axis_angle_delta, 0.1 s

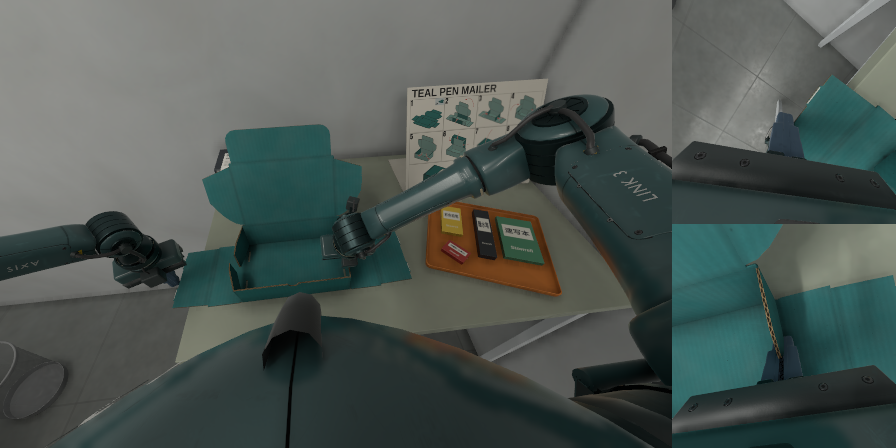R 457 -70 18, 43 0 -90, 1 -100 0, 3. L 432 337 10, 12 5 -99, 39 -92 0, 0. Base. Head -7 50. Camera 104 -9 550, 64 -8 -76, -12 -99 0

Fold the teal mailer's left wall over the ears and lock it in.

right position: -0.1 -0.2 -1.2; rotation: -0.55 0.15 -0.82 0.4; gripper: 0.3
left position: 0.1 -0.5 0.2; rotation: 0.16 -0.99 -0.04 0.2
